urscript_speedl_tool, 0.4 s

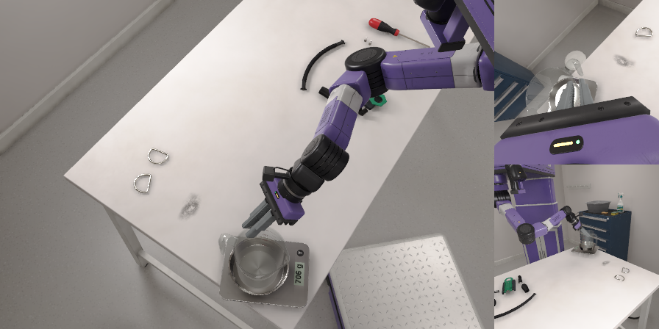R 20 1018 425, -57 78 -27, -35 7 93, 14. Camera 1187, 1 86 51, 100 -1 0

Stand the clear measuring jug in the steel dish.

speedl(in_tool([0.000, 0.000, 0.001, 0.00, 0.00, 0.00]), a=5)
rq_move(166)
